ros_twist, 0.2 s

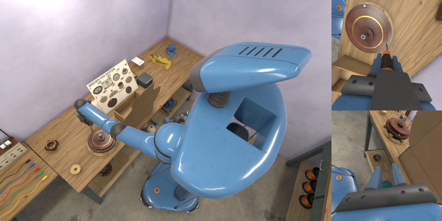R 320 -88 128, 55 63 -55, 81 -26 52, 30. L 704 221 206, 2 0 -100, 94 33 2, 30. Base. Camera -8 502 1380, 25 -51 -83, -80 -58 11

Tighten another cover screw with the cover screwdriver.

right_twist: {linear: {x: 0.000, y: 0.000, z: 0.000}, angular: {x: 0.00, y: 0.00, z: 0.00}}
right_gripper: {position: 0.030}
left_twist: {linear: {x: -0.001, y: 0.001, z: -0.043}, angular: {x: 0.00, y: 0.00, z: 0.04}}
left_gripper: {position: 0.000}
cmd_vel: {linear: {x: 0.000, y: 0.000}, angular: {z: 0.00}}
